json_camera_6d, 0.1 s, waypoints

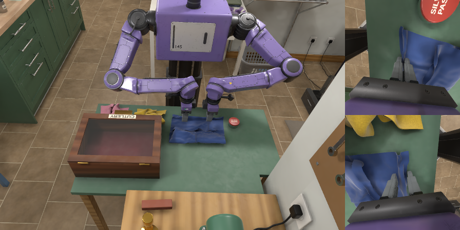R 62 9 1242, -4 68 74, 0 -74 68, 28. L 188 15 1243, -4 68 73, 0 73 -68, 8. Base. Camera 931, 4 -68 -73
{"right": {"position": [0.062, 0.009, 1.242], "rotation": [-0.999, -0.023, -0.029, -0.003, -0.736, 0.676], "gripper": 0.028}, "left": {"position": [0.188, 0.015, 1.243], "rotation": [0.999, 0.026, 0.031, 0.002, 0.734, -0.679], "gripper": 0.008}, "base": [0.000, 0.000, 0.000]}

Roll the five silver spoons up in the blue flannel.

{"right": {"position": [0.062, 0.010, 1.241], "rotation": [-0.999, -0.019, -0.028, -0.005, -0.737, 0.676], "gripper": 0.021}, "left": {"position": [0.188, 0.016, 1.242], "rotation": [0.999, 0.033, 0.027, -0.006, 0.727, -0.686], "gripper": 0.008}, "base": [0.000, 0.000, 0.001]}
